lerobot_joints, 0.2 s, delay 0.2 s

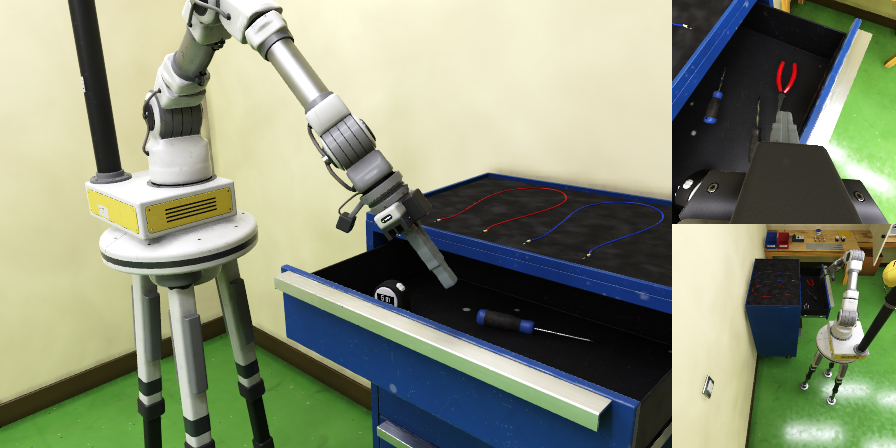R joints 99 49 11 88 41 17 -62, 72 -674 985, 29 -51 -81, -92 -38 -9, 0. Torso joints 375. Camera -582 -1160 1334, 64 71 -31, 73 -68 -5
{"j1.pos": 99.1, "j2.pos": 48.7, "j3.pos": 10.7, "j4.pos": 88.3, "j5.pos": 40.9, "j6.pos": 16.8, "j7.pos": -61.6, "grip.pos": 0, "t1.pos": 375.5}

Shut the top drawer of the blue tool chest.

{"j1.pos": 110.8, "j2.pos": 45.0, "j3.pos": 11.6, "j4.pos": 93.9, "j5.pos": 37.5, "j6.pos": 29.1, "j7.pos": -68.9, "grip.pos": 0, "t1.pos": 375.5}
